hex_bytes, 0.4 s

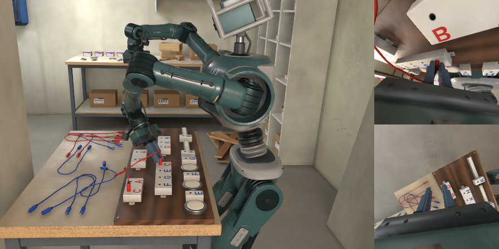R -208 294 1541, 5 96 26, 98 0 -20, 26. L -90 510 1144, 50 78 -37, 59 0 81, 11. Base. Camera 1432, 1 31 95, 100 -3 0

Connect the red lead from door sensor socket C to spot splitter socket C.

800800800800800800C337C28037C180A7D17FAC37800800800
